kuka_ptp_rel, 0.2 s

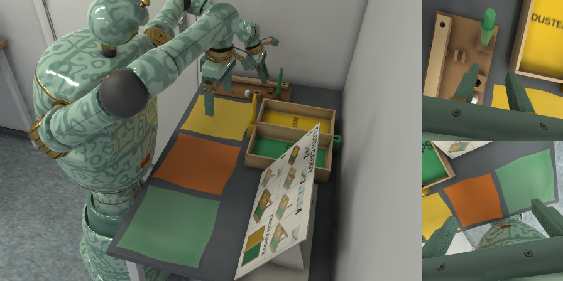R joints 140 9 -94 87 -91 117 -141, 412 11 398, 0 0 -100, 0 -100 0, 110. L joints 69 108 -77 108 105 -54 24, 387 583 124, 41 4 -91, 13 -99 2, 40. Torso joints 268. Base. Camera 714 -743 971, -30 69 -66, 92 39 0

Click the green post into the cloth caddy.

L: PTP_REL {A1 0.22, A2 -0.66, A3 -1.03, A4 -3.37, A5 1.26, A6 2.45, A7 -4.30}
